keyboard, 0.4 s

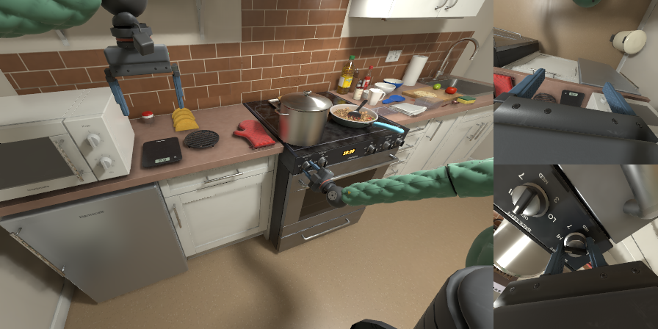R 299 605 758, -35 0 94, -45 88 -17, 40. L -217 177 452, 0 100 0, -93 0 -36, 110. Camera 1457, 0 61 79, 100 0 0

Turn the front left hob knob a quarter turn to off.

R> f1 i15 l37 x10
